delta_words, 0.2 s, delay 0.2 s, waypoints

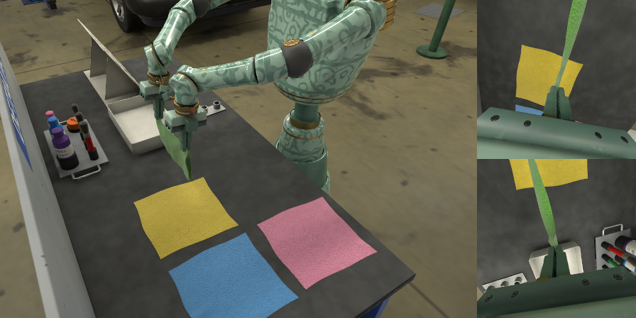R -265 686 1032, -12 99 -7, -84 -14 -53, 3. L -158 687 865, -10 99 -7, 84 13 53, 2. Base. Camera 885, 0 65 76, 100 0 0

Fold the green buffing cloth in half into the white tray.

R left 1 away 1 open 2 L left 1 tipaway 0 close 2 B519385497
